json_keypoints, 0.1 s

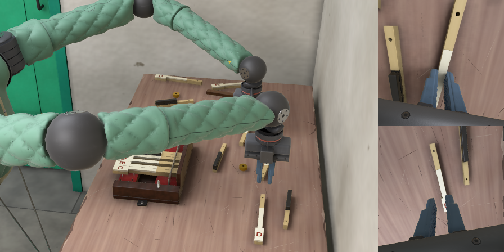R 937 -108 143, 0 0 -100, 100 -4 0, 16. L 883 346 24, 0 0 -100, -98 18 0, 11. Base. Camera 892 -1284 1024, -11 84 -53, 99 13 1
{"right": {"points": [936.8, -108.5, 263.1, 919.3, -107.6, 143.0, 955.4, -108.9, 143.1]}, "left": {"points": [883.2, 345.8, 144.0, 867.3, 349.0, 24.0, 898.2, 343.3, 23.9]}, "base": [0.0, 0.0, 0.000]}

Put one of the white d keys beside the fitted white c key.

{"right": {"points": [936.7, -110.8, 246.0, 914.5, -110.0, 125.9, 959.5, -111.6, 126.0]}, "left": {"points": [881.1, 345.1, 166.6, 867.1, 347.6, 46.7, 894.1, 343.0, 46.6]}, "base": [0.0, -0.1, 0.000]}
